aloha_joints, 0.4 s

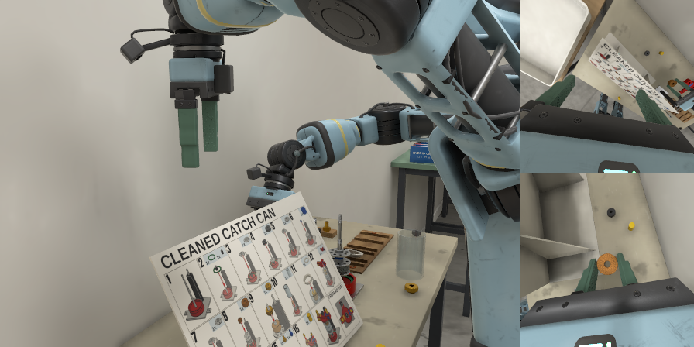R joints 95 21 -99 83 -75 51 -32, 500 16 144, 3 53 -85, 100 -6 0, 34. L joints -20 129 43 98 -55 93 -125, 402 356 411, 0 0 -100, 40 -92 0, 110. Torso joints 516. Base. Camera 21 866 515, 48 -85 -21, -87 -49 -2
[-0.348, 2.250, 0.747, 1.711, -0.967, 1.618, -2.174, 1.00, 1.652, 0.374, -1.726, 1.449, -1.317, 0.897, -0.553, 0.31, 0.516, 0.000, 0.000, 0.000]

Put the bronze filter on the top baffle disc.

[-0.346, 2.250, 0.747, 1.713, -0.967, 1.619, -2.172, 1.00, 1.740, 0.660, -1.687, 1.829, -1.274, 0.984, -0.568, 0.27, 0.516, 0.000, 0.000, 0.000]
